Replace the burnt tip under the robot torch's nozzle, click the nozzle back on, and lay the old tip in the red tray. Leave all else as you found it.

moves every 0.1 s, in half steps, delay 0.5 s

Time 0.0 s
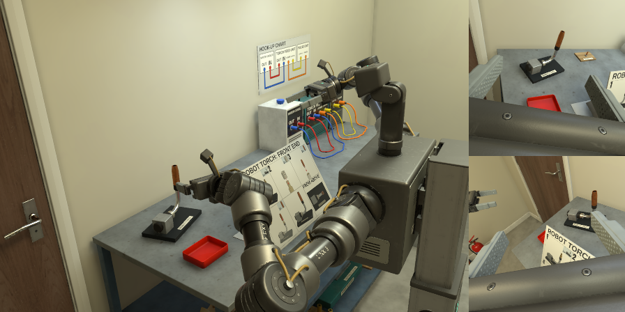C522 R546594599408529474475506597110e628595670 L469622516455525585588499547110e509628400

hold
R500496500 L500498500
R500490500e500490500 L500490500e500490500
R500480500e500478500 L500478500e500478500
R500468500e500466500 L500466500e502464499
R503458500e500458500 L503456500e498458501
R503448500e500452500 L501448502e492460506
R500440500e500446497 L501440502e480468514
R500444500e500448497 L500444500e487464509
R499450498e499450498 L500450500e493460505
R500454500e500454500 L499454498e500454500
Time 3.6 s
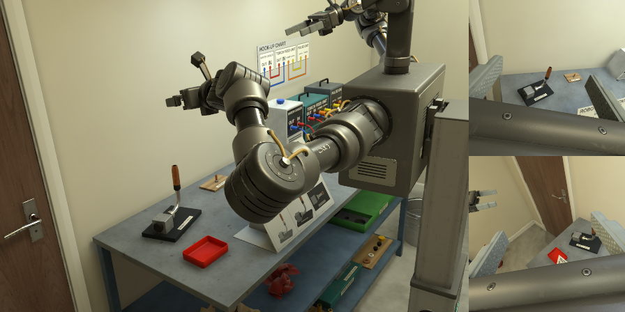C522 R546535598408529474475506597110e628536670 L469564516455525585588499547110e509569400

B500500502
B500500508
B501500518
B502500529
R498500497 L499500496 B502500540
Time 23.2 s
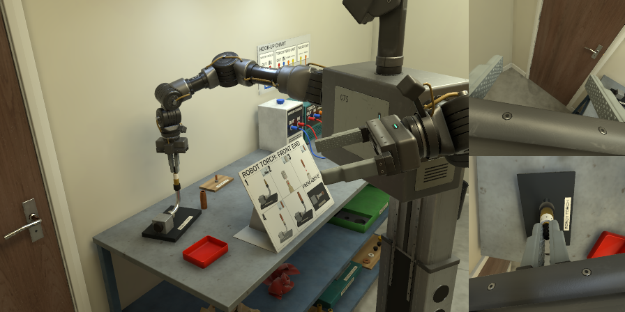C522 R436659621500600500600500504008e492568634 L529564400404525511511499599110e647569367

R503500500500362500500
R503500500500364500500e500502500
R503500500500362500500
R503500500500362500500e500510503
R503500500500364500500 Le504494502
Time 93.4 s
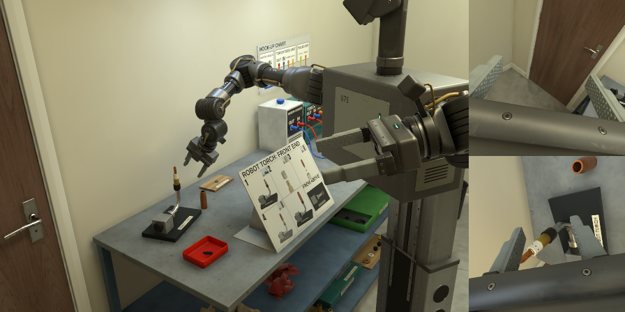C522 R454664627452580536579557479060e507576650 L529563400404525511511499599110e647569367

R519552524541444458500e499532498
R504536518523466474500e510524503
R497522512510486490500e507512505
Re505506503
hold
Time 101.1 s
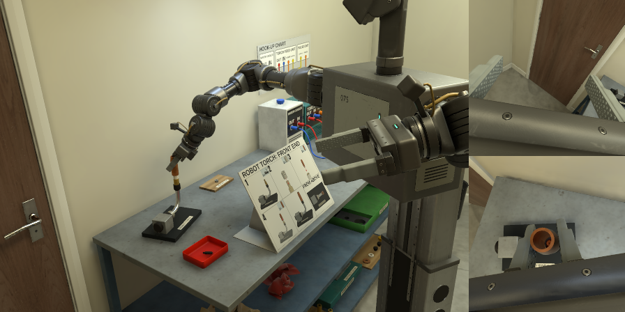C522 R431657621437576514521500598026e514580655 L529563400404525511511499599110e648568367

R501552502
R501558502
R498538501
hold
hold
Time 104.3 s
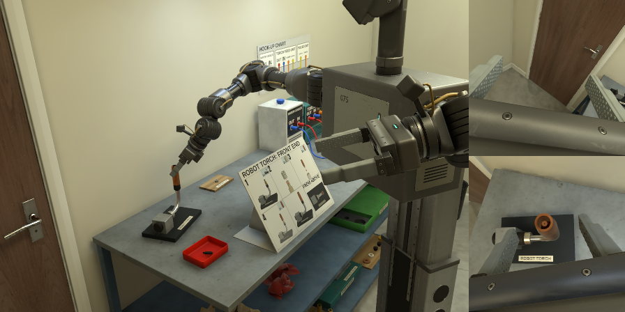C522 R439654620437576513521500598080e520579659 L529563400404525511511499599110e648568367

hold
hold
hold
hold
hold
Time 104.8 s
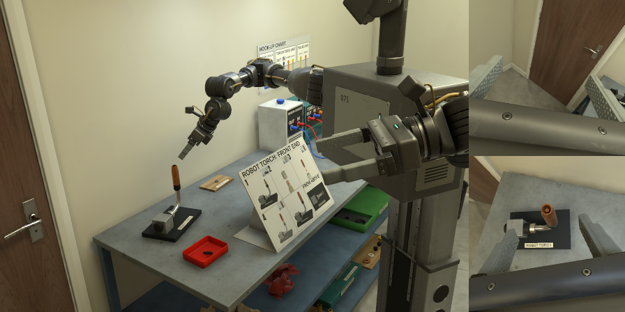C522 R447640618437576513521500598080e523577661 L529563400404525511511499599110e648568367

hold
hold
hold
hold
hold
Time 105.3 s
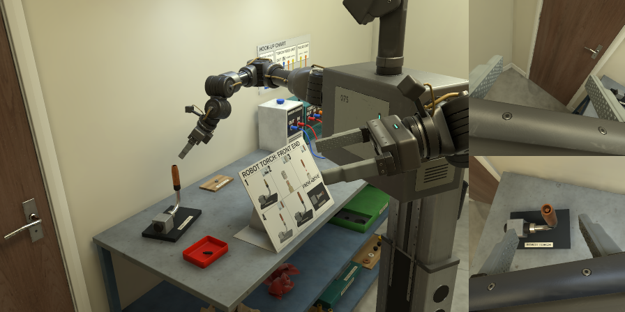C522 R447640618437577513521500598080e522577660 L529563400404525511511499599110e648568367

hold
hold
hold
hold
hold
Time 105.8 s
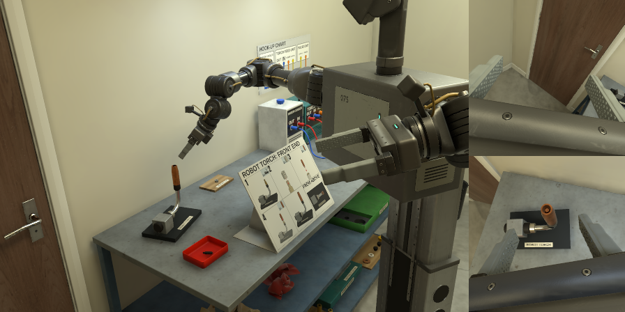C522 R447640618437577513521500598080e522577660 L529563400404525511511499599110e648568367

done
